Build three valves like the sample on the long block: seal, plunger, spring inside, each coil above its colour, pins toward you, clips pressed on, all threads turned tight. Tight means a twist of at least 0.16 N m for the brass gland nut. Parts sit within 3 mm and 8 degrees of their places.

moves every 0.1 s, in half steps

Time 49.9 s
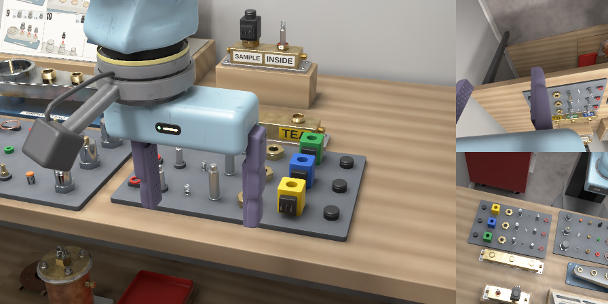C529 R482568350499600500406499534072e415485382

hold
R499502510500504500500
R498504524500510500460
R497510550498524502460
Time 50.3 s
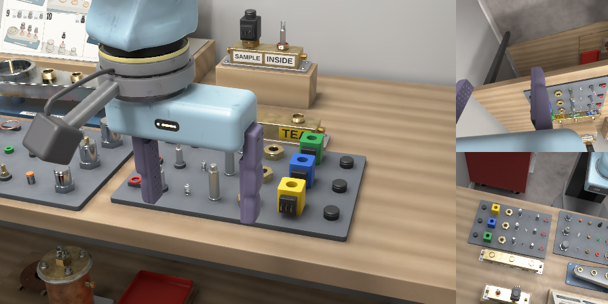C529 R482569354499600500408499539069e415484384

R494516580496542502460
R492522604496558504462
R489522609496572504500
R489522611495582506500
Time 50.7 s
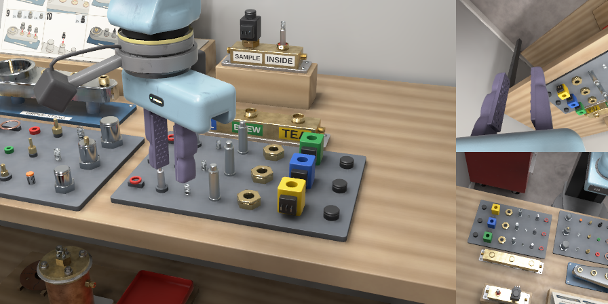C529 R481573373497600498430499572026e413485396

R489522609495588508500
R489522609497592510500e501530587
R489522605499592510500
R489520605499594508500
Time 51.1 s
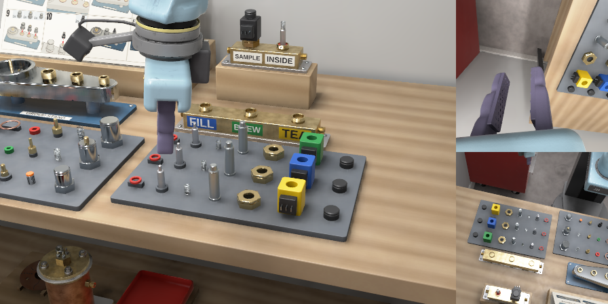C529 R478578396489599500490499600027e413491414

R492520602501594508500
R492520602503594510500
R492520600505594509500e489538569
R492520604507594507500e481538572
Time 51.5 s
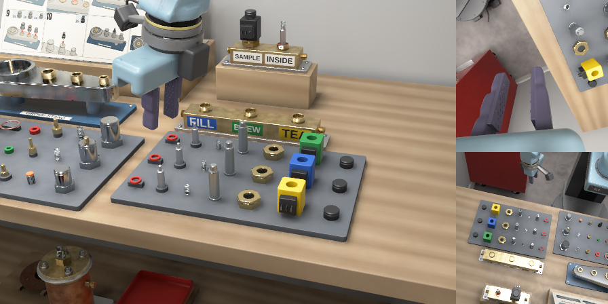C529 R477582421487598512565500576027e411498429

R493520606507594507500e475540572
R495522606510592505500e469544573
R495526608510592503500e458552580
R493536610510592503500e451564588
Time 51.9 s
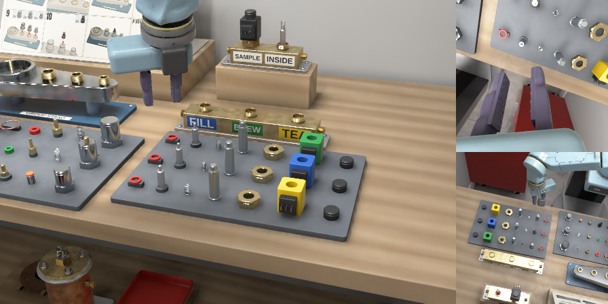C529 R476587442494597523597500525027e404508446

R495548608510588501500e449580589
R496562602508578499500e447592587
R496572596508568499500e448602579
R497574588506550499500
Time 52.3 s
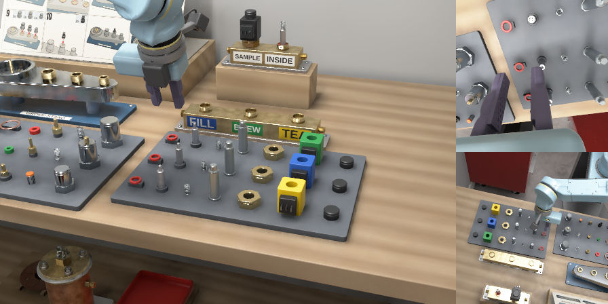C529 R475601467511595528592500462027e393528465

R496574580502526498500
R496562562
R496544542
R498524522
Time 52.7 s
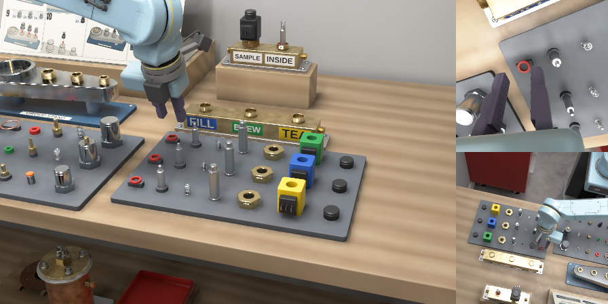C529 R474613479513595527589500455027e389542472

R499512508
hold
hold
hold
R500510496502500500500
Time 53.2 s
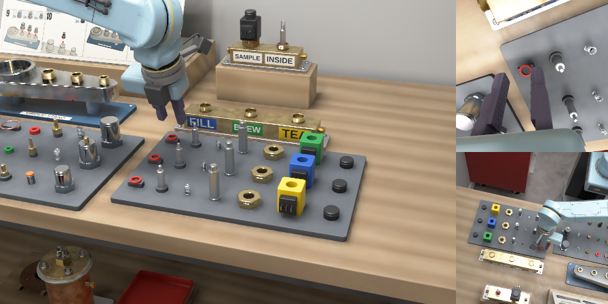C529 R474613480514595527590500455027e389543472

R499522492
R499526494
R498524500
R498520502
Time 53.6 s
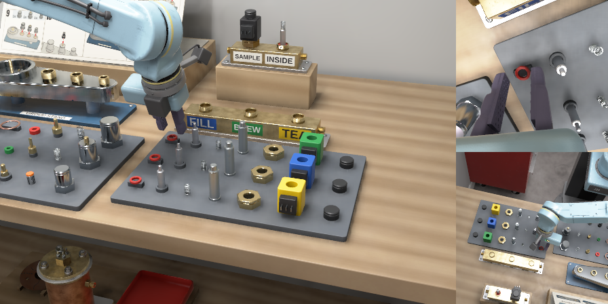C529 R474618479513595528589500455027e390545473

R498514500
R498508500
R498506502
hold
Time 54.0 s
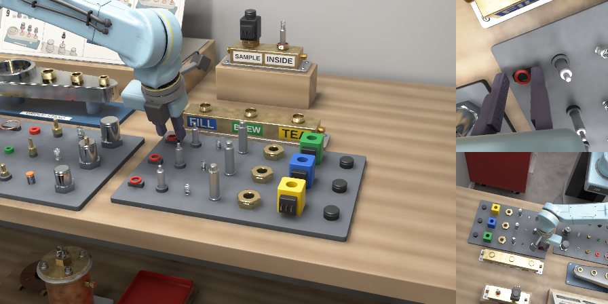C529 R473621479513595528590500455027e389547473

R498500502
R498500502500500500489
Re496508504
hold
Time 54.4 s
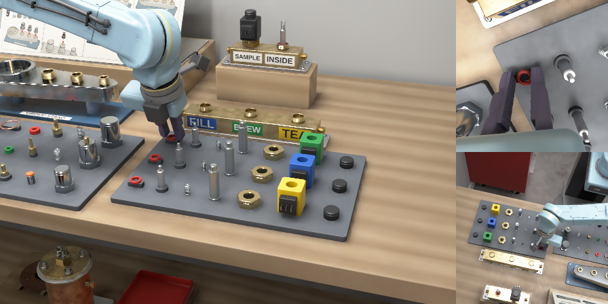C529 R473621479513595528589500455017e389548474

hold
hold
hold
R500486498
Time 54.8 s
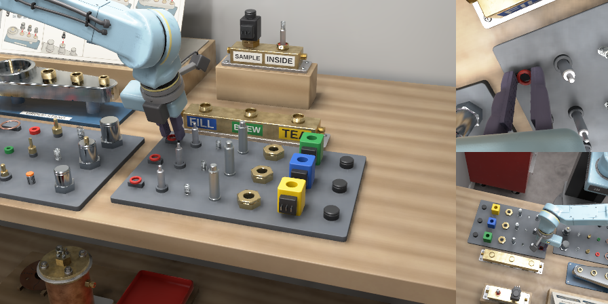C529 R473621479513595528590500455017e389548474

R502468498500502500500
R510448501
R524440502500504500500
R556454502500508500500
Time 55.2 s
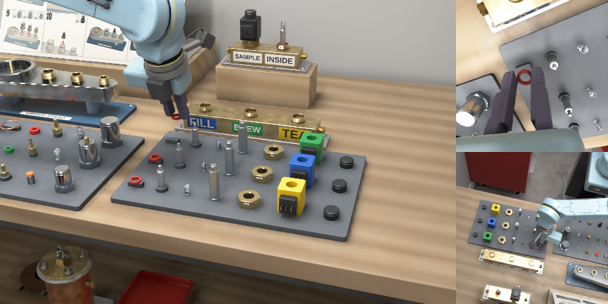C529 R475611479514595528589500454017e390542472

R588478503500510500500
R606498503500510500500e591536477
R608504503500510500500e595546471
R610506503500510500500e600548462
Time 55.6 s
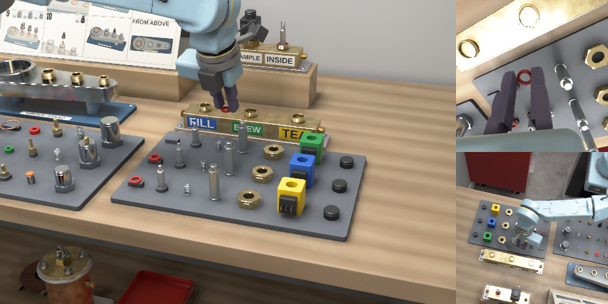C529 R500609480516595526584500446017e408548467

R612506503500512500500e603550452
R600506504500510498500
R588506505502506498500
R570504503502504500500
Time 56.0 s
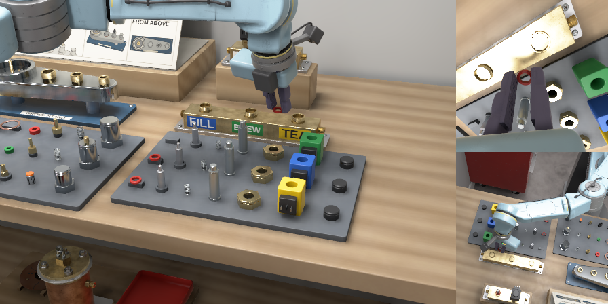C529 R520610480518595525581500441017e429557455

R550504501
R528502503
hold
R502500500
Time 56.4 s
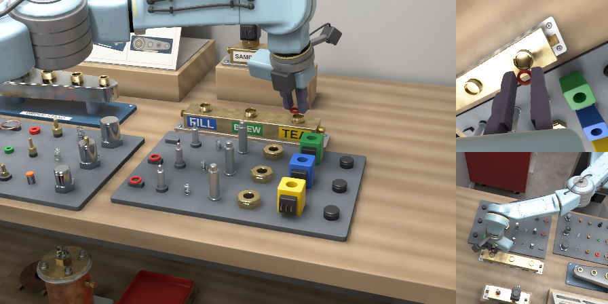C529 R525610480517595525580501440017e438561447

R500500500500500498500
hold
hold
hold
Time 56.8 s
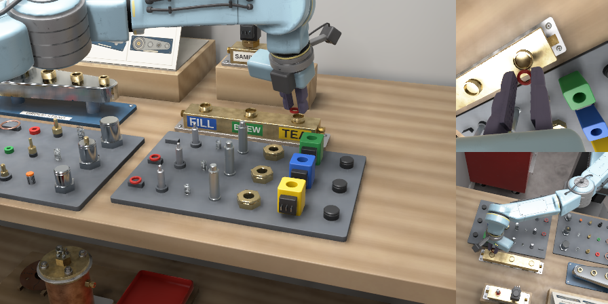C529 R526610480518595525580500440017e437560447

R503506506502500500500
R505510513
R507512513
R507510511
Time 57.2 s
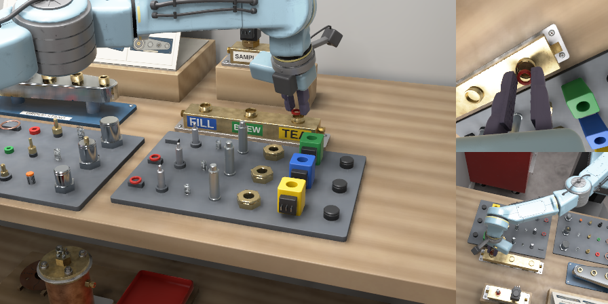C529 R527612482518595525580501440017e439562445

R505508507
R504506504
R502504502
hold
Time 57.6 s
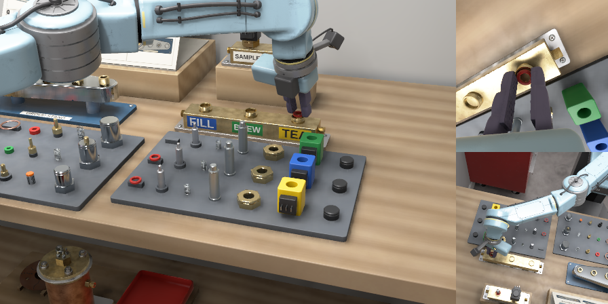C529 R527613483518595525580501440017e441564444

R500504500
hold
R500502500
hold
hold
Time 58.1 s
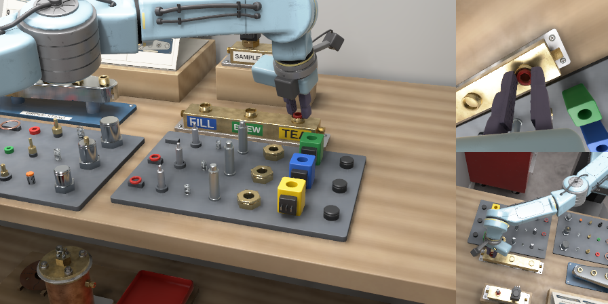C529 R527614483518595525580501440017e441564444

R500500500500500498505
hold
hold
hold
R500498500
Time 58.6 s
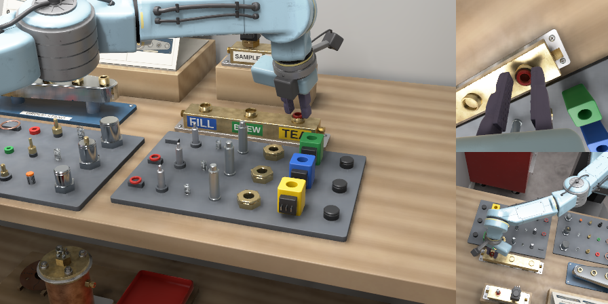C529 R527614483519595526580500440022e440564444

R500494500
R500492500
R500494504
R497498506500500500487
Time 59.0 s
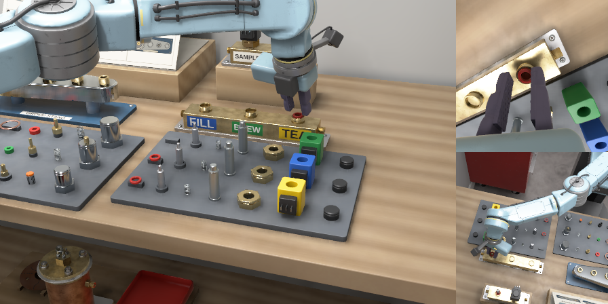C529 R527612484519595526580500440022e440563444

R497502506
R498504504
R500508502
R500508502
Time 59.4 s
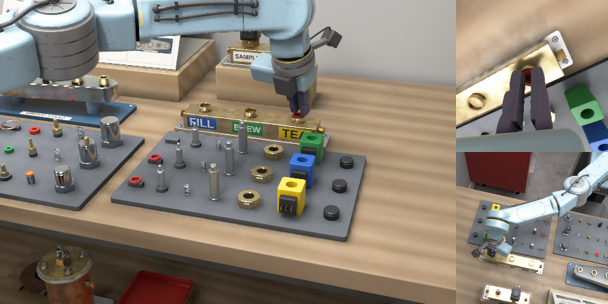C529 R527613484519595526580500440008e440564445

R502508502
R502506504
R503504506
R500498502500500500513
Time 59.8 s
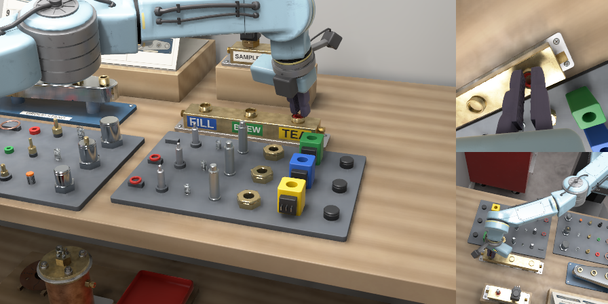C529 R527614485519595526580500440008e441565443

R491488493
R476482483
R465482472500502500500e446468553
R459486466e441470550
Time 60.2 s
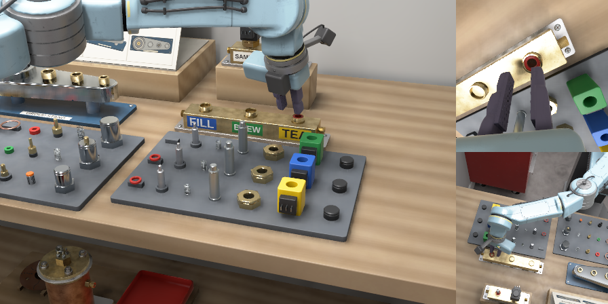C529 R524611482519595526580500440021e433560451

R455486463
R446484454
R435482445
R426480438498502502500
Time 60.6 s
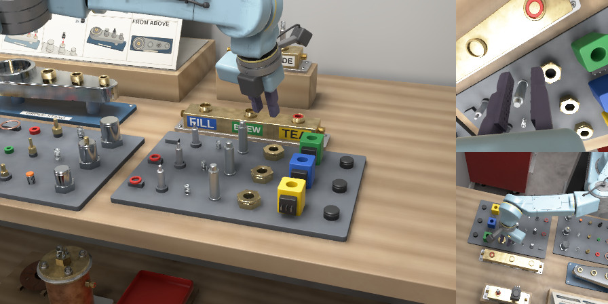C529 R513608474519595526580500440021e420550460

R422478436e433448525
R418478431498504502500e436448520
R417476429e440446512
R418478431
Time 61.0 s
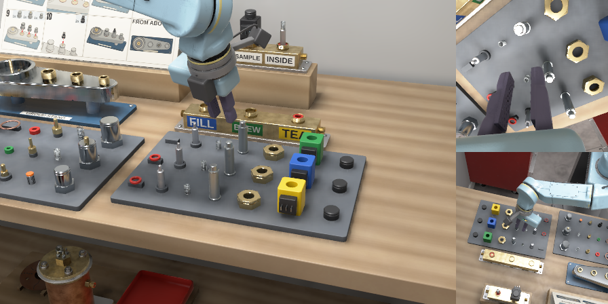C529 R493603458519595525578500438021e406538464

R420484432
R424504436498502502500
R431534443
R448546457500502500500
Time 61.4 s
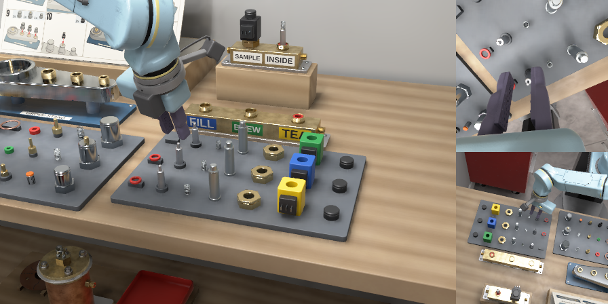C529 R476604445519595524578500437021e397530465

R469540471500502500500e495518510
R485526486
R494512495
hold
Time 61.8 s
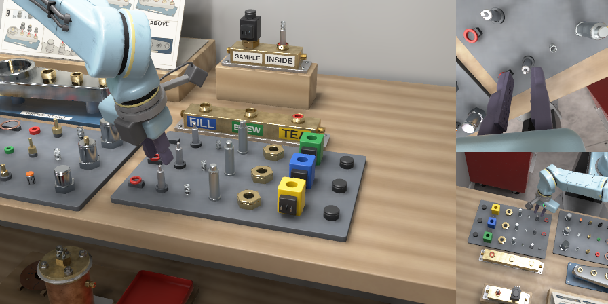C529 R472610441519595524577500437021e396533466

hold
hold
R500512502
R500524502
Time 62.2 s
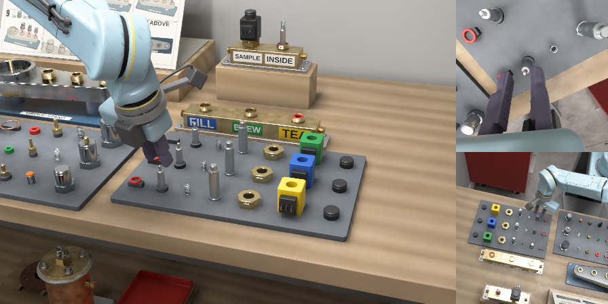C529 R472611441519595524577501437021e396533467

R500528502
R500524502
R498520502
R498516502
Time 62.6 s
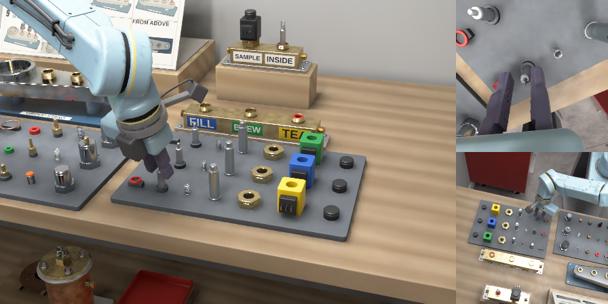C529 R472616441519595524577500437021e397537468

R498510502
R498506502
hold
hold
R500500500500500500487
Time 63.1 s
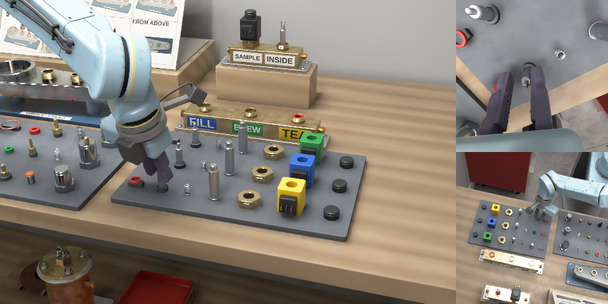C529 R471618442519595524577500437021e397538468

hold
hold
hold
R500500500500500500497
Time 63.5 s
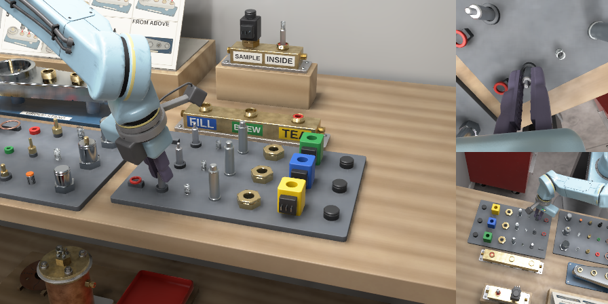C529 R471618442519595524577500437010e397538468

hold
hold
R500486500
R504472502
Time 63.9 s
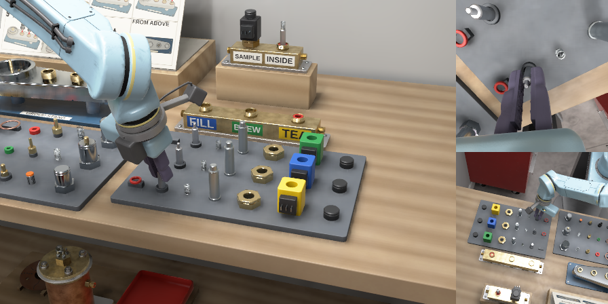C529 R471617442519595524577500437009e397537468

R520458516
R543454534
R565460549e523506494
R580470560500498500500e539522494
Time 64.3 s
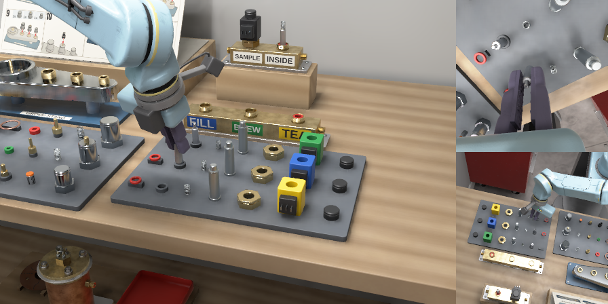C529 R480608448519595524577500437009e399535466

R584478565e547526491
R584478565500498500500e552528487
R586478567e558532484
R586480567500496500500e565532476
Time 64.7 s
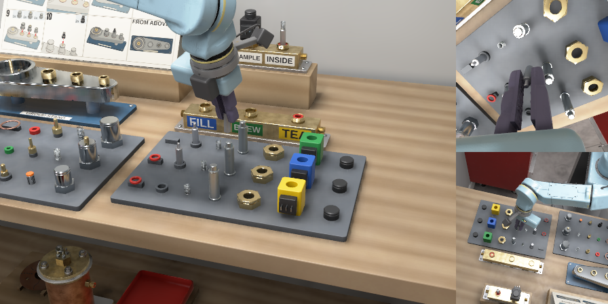C529 R499603462518595524578500438009e410541463

R580480562e569532471
R577482558502498498500e570534467
R569496553502498498500
R564510547
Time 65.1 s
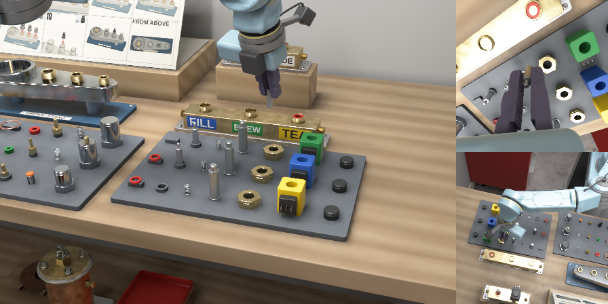C529 R515600474518595524579500439009e425549456

R554520542
R537524530
R522520518
R511510509
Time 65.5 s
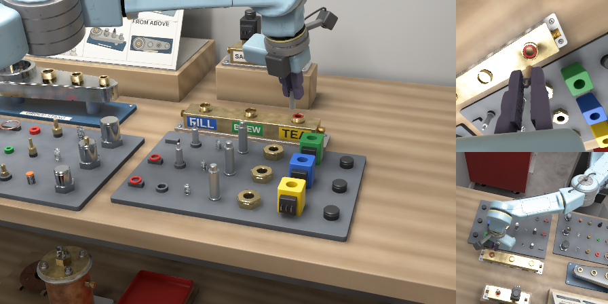C529 R524604481518595524580500439009e436557448

hold
hold
R504506504500498498500
R509514509
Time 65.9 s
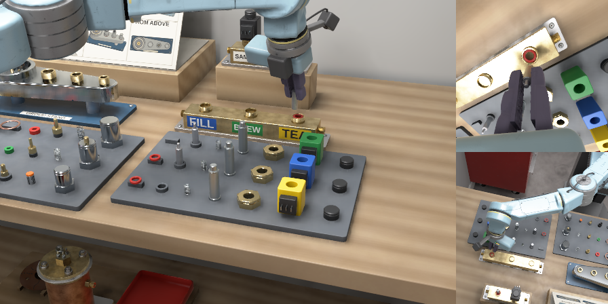C529 R525604481518595525580500440009e437557447

R509516511500500498500
R507510509
R504506504
R504508500
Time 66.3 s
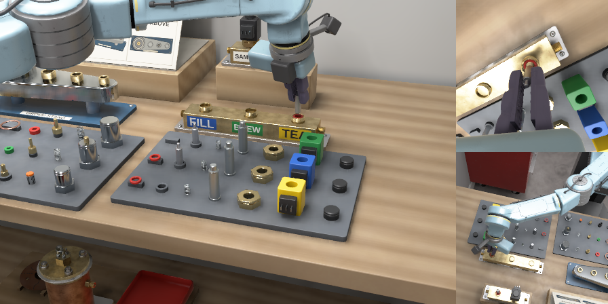C529 R526607483520595525580499440009e439560445

R500508502
R500508502
R500508502
R500508500
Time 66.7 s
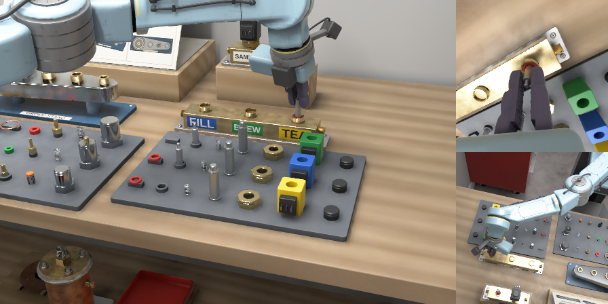C529 R526609484519595525580499440009e439561445

R500506500
R500506500
hold
hold
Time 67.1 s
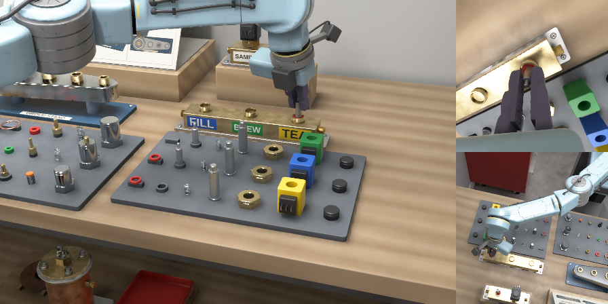C529 R526610484520595525580499440009e439562445

R500500500500500500509
hold
hold
hold
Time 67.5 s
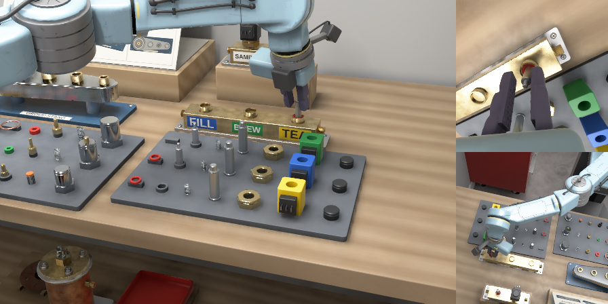C529 R526610484520595525580499440019e439562446

R500498498
R497490492
R494480483
R481480472
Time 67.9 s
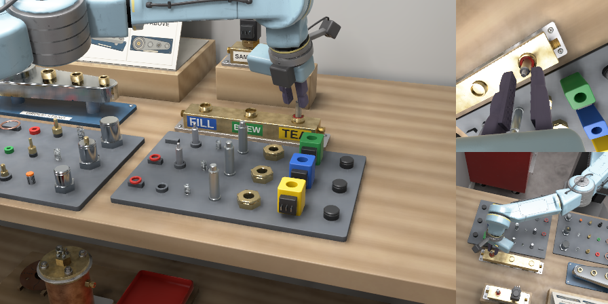C529 R525607481520595525580499440019e437559447

R468486461e449472543
R458488458500502500500e447468543
R449494449500504500500e442460540
R440498440498504502500e438458536
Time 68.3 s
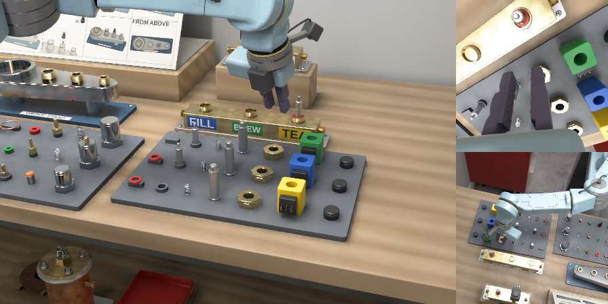C529 R515606471520595525579500439019e426551456

R432500433498504502500e438460532
R431500429500506502500e445460525
R429498427500506502500e448460519
R429500427498506502500
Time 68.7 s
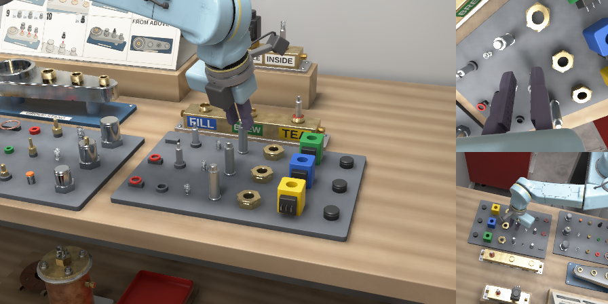C529 R502606458520595525577500436019e413543462

R431504427498506500500
R433510429500506500500
R438528437500504502500
R447550446
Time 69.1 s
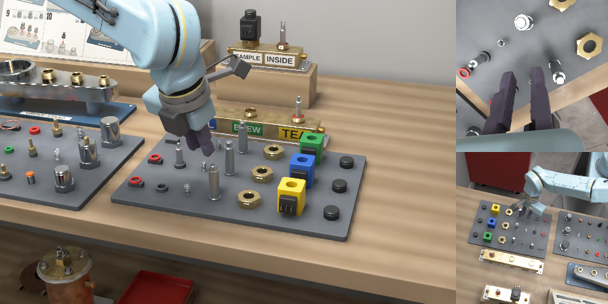C529 R486610442521595524575500433019e406536463

R466552462498502502500e497524512
R480538478
R491518491500502500500
R496506496
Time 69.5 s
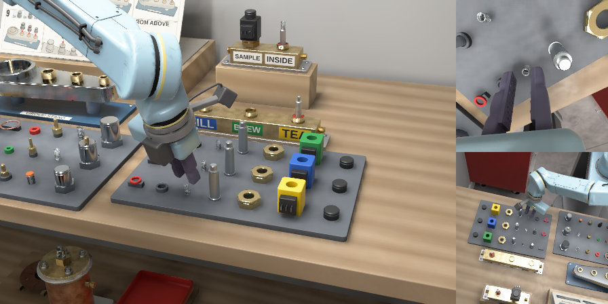C529 R481617437521595523574500432019e405540465

hold
hold
R500510500
R500520502
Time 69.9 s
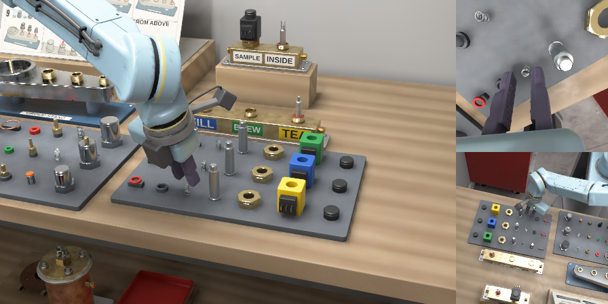C529 R481618438521595523574500432019e406540465

R500522502
R498518502
R498512502
R498506504
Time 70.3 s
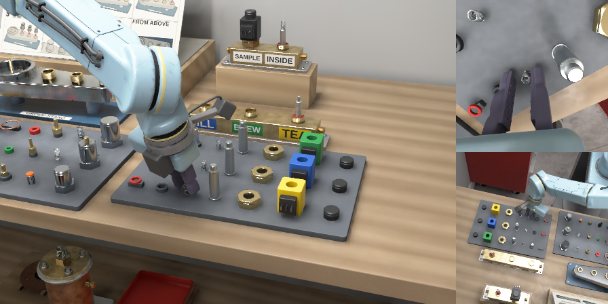C529 R481621438521595523574500432019e406543466

R498502504
hold
hold
R500500500500500500490
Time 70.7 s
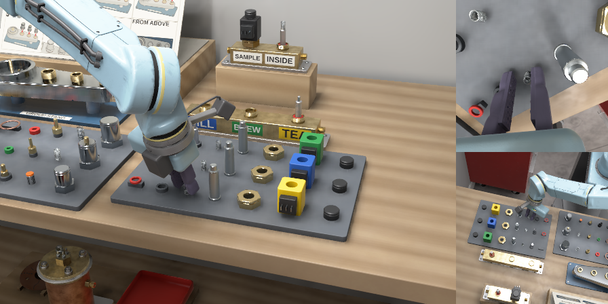C529 R481622438521595523574500432019e406543466

hold
hold
R500500500500500500497
hold
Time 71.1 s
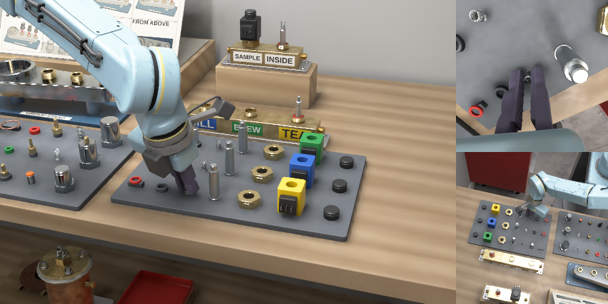C529 R481622438521595523574500432009e406543466

hold
hold
hold
R500486500
R500468500
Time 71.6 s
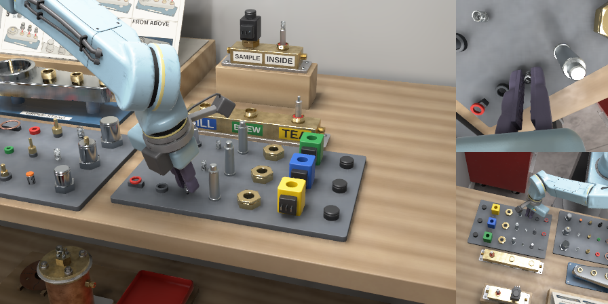C529 R481621438521595523574500432009e405542466

R506446505
R515432516500498500500
R536438538500496500500
R558454558500496500500e517504494
